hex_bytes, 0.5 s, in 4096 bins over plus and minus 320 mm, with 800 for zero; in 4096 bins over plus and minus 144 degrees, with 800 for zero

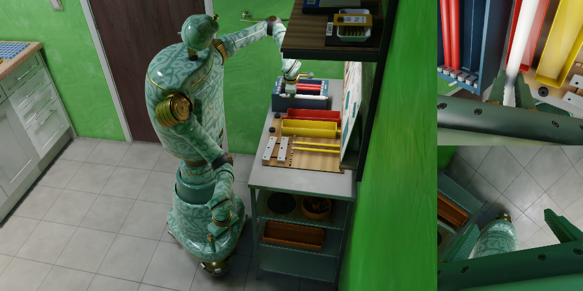R -97 1259 899, 0 100 0, -76 0 -65, 110. L 255 1077 1579, 11 94 32, -25 34 -91, 17. Base. Camera 1255, -6 65 76, 100 10 0

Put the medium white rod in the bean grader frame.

80080080080080080000076151098F8787FD7FFF00800800800
